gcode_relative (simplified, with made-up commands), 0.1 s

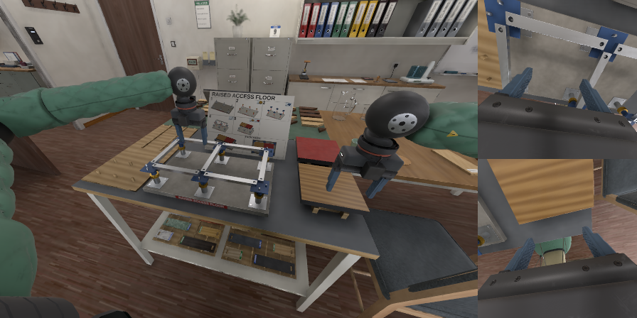R 498 -212 129, 0 0 -100, -3 -100 0, 90. L 645 311 138, -1 1 -100, -3 -100 0, 90. Base. Camera 146 19 453, 78 17 -60, 21 -98 0

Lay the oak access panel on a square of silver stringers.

T1 G91 G1 X-0.1 Y0.6 Z-2.7
T2 G91 G1 X3.7 Y-23.1 Z0.1
